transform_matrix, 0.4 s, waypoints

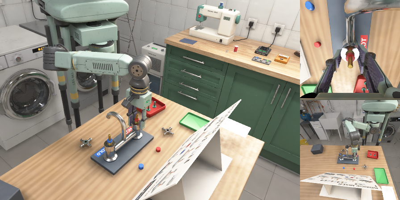R 707 -89 84, 0 -1 -100, -95 -30 0, 38. Base. Camera 1291 -498 681, -65 52 -56, 59 80 6
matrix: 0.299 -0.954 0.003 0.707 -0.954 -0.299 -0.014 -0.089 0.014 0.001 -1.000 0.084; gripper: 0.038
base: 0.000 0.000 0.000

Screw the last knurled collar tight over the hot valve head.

matrix: -0.490 -0.872 0.002 0.712 -0.872 0.490 -0.006 -0.089 0.004 -0.005 -1.000 0.084; gripper: 0.033
